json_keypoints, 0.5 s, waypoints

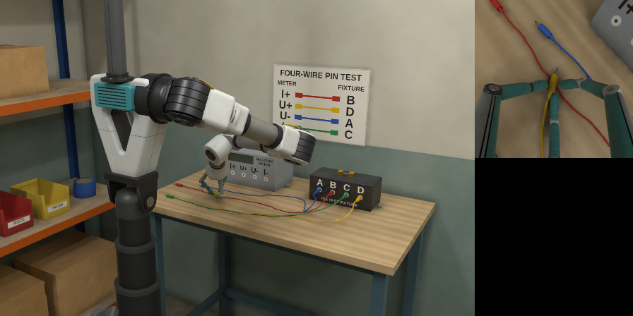R 544 71 17, 49 36 -80, 45 -89 -12, 20, tips 0 -18 199, 16 9 199, -11 8 198. Base. Camera -990 -990 716, 81 51 -28, 53 -85 0
{"arm": {"points": [485.2, 27.9, 112.5, 534.9, 88.6, 19.5, 553.0, 52.9, 14.6], "thumb": [0.0, -17.7, 199.1], "index": [15.8, 9.3, 199.1], "middle": [-11.2, 7.6, 198.3]}, "base": [0.0, 0.0, 0.000]}

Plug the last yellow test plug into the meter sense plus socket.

{"arm": {"points": [485.3, 27.8, 102.0, 536.0, 86.5, 8.6, 552.0, 54.8, 4.3], "thumb": [0.0, -17.0, 199.4], "index": [10.0, 5.5, 200.0], "middle": [-11.7, 6.7, 198.8]}, "base": [0.1, 0.0, 0.000]}
